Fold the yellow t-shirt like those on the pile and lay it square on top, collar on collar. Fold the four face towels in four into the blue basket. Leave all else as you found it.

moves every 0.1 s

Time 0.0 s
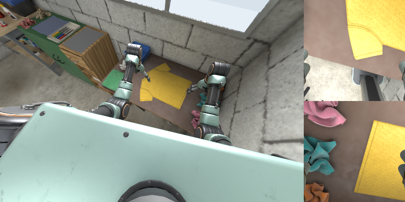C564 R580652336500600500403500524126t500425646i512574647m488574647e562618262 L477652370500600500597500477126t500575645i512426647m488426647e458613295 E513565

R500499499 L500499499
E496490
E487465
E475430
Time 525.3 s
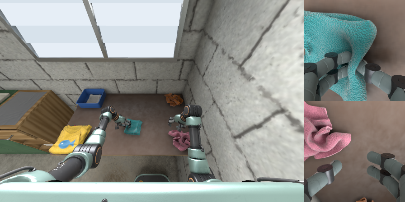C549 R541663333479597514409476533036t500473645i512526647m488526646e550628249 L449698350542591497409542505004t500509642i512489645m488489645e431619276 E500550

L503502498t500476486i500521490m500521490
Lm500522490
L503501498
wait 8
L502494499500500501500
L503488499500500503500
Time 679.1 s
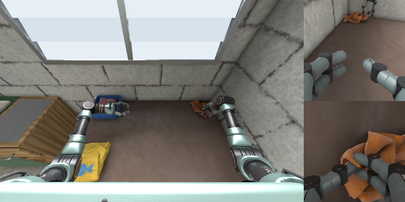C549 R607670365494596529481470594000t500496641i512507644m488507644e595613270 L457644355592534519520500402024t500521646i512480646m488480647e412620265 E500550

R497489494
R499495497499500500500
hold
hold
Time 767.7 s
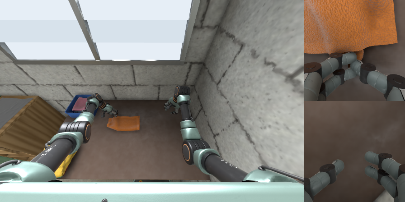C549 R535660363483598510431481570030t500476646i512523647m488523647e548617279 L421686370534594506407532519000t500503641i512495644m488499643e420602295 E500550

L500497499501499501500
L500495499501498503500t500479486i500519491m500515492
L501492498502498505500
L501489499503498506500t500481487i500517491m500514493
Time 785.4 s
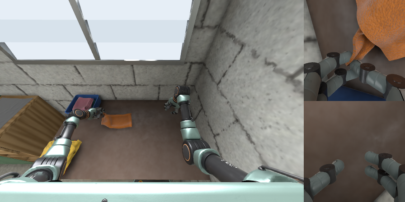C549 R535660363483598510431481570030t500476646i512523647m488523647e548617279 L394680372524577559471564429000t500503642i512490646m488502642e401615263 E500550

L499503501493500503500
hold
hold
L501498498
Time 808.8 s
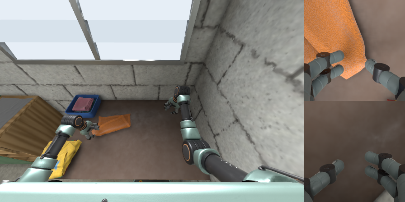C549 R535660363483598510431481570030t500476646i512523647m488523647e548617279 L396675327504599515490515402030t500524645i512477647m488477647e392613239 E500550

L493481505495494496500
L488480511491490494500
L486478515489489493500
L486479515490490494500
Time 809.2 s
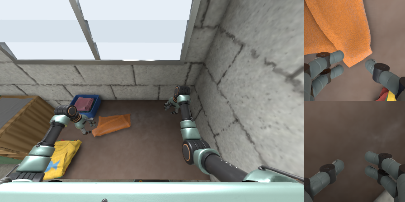C549 R535660363483598510431481570030t500476646i512523647m488523647e548617279 L391667332512599503504503400030t500524645i512477647m488477647e389610249 E500550

L492486508494494496500
L498493502
L501498498500499500500
hold
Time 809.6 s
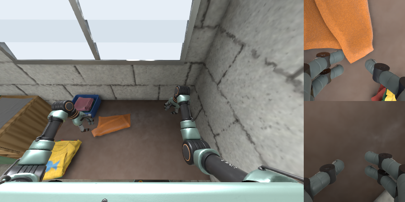C549 R535660363483598510431481570030t500476646i512523647m488523647e548617279 L390665333514599500508499400030t500524645i512477647m488477647e389609254 E500550

hold
L501502499502507501500t500499500
L500505498504515501500t500496499i500503499m500503499
L500507497505518501500t500499500i500501500m500501500
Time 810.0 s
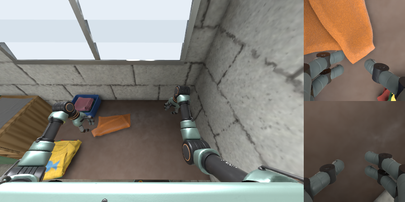C549 R535660363483598510431481570030t500476646i512523647m488523647e548617278 L389667333513599502495502400027t500523645i512478646m488478646e389609253 E500550

L500506496505518502500t500497499i500503499m500503499
L500506497505517502500t500501500i500500501m500500501
L500506497504518501500
L499507497504517501500
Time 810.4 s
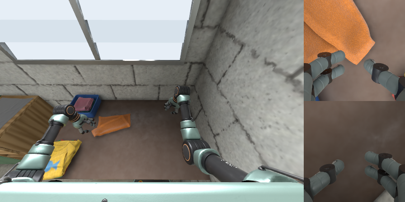C549 R535660363483598510431481570030t500476646i512523647m488523647e548617279 L389670332512599505470508405027t500523645i512478647m488478647e389610250 E500550

L500507498505517501500
L500507498505518502500
L500506497505518502500
L500506497505518501500
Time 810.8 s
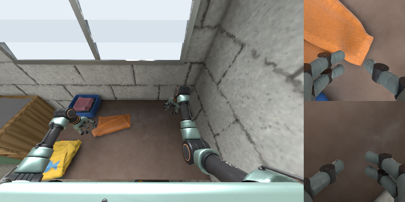C549 R535660363483598510431481570030t500476646i512523647m488523647e548617279 L389673332512599509446514417028t500523645i512478647m488478647e389610248 E500550

L499506497505517501500
L499507497504517502500
L500507497504516502500
L501510498503510501500
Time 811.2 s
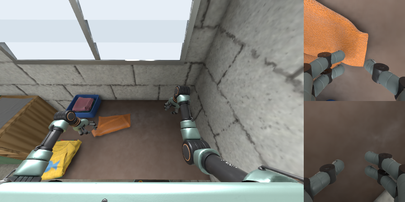C549 R535660363483598510431481570030t500476646i512523647m488523647e548617279 L388677331512599512428517433028t500523645i512478647m488478647e389610246 E500550

L500514498
L501516499500501500500
L501515499
L501508500
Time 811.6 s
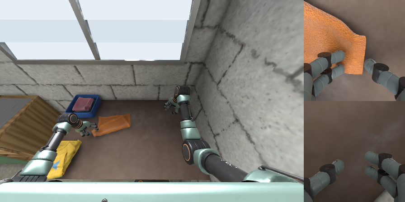C549 R535660363483598510431481570030t500476646i512523647m488523647e548617279 L388683331513598512427517434028t500523645i512478647m488478647e391612246 E500550

L501502499
L501499499
Li500500499
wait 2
L501500499
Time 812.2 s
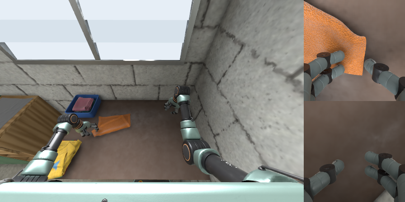C549 R535660363483598510431481570030t500476646i512523647m488523647e548617279 L388684331513598512427517434028t500523645i512478646m488478647e392613246 E500550

hold
L501500499
L501501499
hold
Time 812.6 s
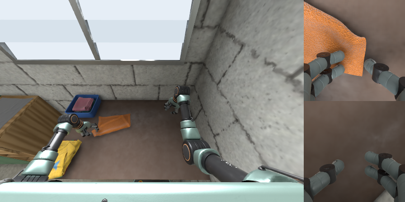C549 R535660363483598510431481570030t500476646i512523647m488523647e548617279 L388684331513598512427517434028t500523645i512478646m488478647e392613247 E500550

Li500500501
L500500499
L500501499
hold
Lm500500499
hold
Lt500500501i500501501
hold
L501501500501499500500t500499500i500502500m500501500
L501501500501499499500t500495498i500505498m500505499
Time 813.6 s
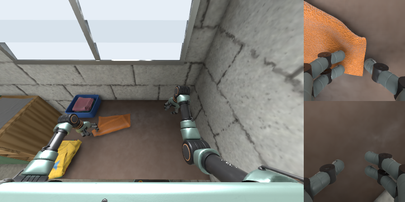C549 R535660363483598510431481570030t500476646i512523647m488523647e548617279 L388684332513598513427518434027t500523646i512479647m488479646e392613247 E500550

L501502500502500498500t500489496i500509497m500508498
L501501500502500498500t500484494i500513496m500513496
L501500499502500498500t500478490i500519493m500518493
L501501499502500498500t500481491i500518493m500516494
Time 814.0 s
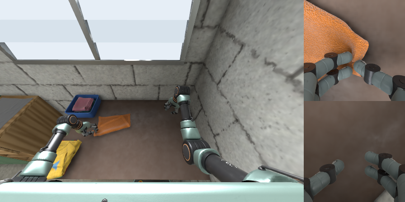C549 R535660363483598510431481570030t500476646i512523647m488523647e548617279 L389685332516597515428522434000t500504638i512492642m488493641e391612246 E500550

L501501500503500498500t500486494i500514495m500512496
L502500500503500498500t500495500i500507499m500506500
L502500500502500497500t500499502i500504500m500503501
L502500500502500497500t500501503i500503501m500501501
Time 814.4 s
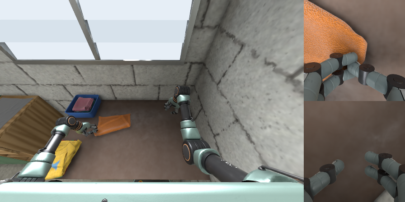C549 R535660363483598510431481570030t500476646i512523647m488523647e548617279 L389685333520596518429527435000t500500638i512496642m488498642e391612245 E500550

L502501500502500498500
L503501500503500498500t500503503i500501501m500499501
Lt500502502i500502500m500500501
L502500500501500499500t500502502i500501500
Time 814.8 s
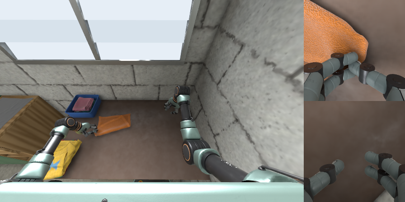C549 R535660363483598510431481570030t500476646i512523647m488523647e548617279 L390686333522595521430531436000t500501640i512497643m488497643e390612244 E500550

Lt500503503i500500501m500499502
Lt500504503i500499501
L502501500t500497500i500504499m500504499
L502501500t500487493i500513494m500512494
Lt500481487i500518490m500517490
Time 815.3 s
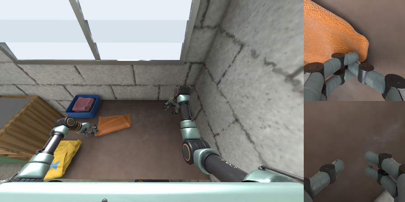C549 R535660363483598510431481570030t500476646i512523647m488523647e548617279 L390686333523595521430531436000t500499640i512498644m488499643e390612244 E500550

Lt500481488i500518490m500517490
hold
hold
hold
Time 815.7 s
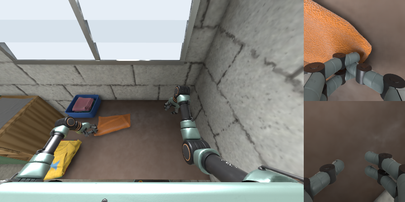C549 R535660363483598510431481570030t500476646i512523647m488523647e548617279 L390686333523595521430531436000t500497639i512499643m488500643e390612244 E500550

L501502499i500517491
hold
hold
L500501498m500516492
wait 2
Lt500483488m500516491
Li500517491
L500497499499500501500
